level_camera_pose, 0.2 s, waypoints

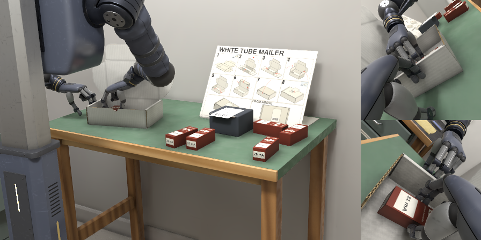R -289 515 1918, -16 98 6, -93 -17 33, 40, tips 15 17 125, 24 72 125, 6 72 125, -10 43 56, -22 42 51. L -404 513 1950, 45 89 -12, -85 46 24, 52, tips 15 -13 125, 24 -80 125, 6 -80 125, -9 -40 66, -21 -39 60. Base. Camera 1355, -1 28 96, 100 4 0
R428629729484598506407483533040t500500500i500500500m500500500r500500500l500500500 L399628738545589488415546524052t500500500i500500500m500500500r500500500l500500500 B500500500

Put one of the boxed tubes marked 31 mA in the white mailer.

R429615729484598506408483534059t500492500i500512500m500512500r500496503l501497503 L399628738545589488415546524053
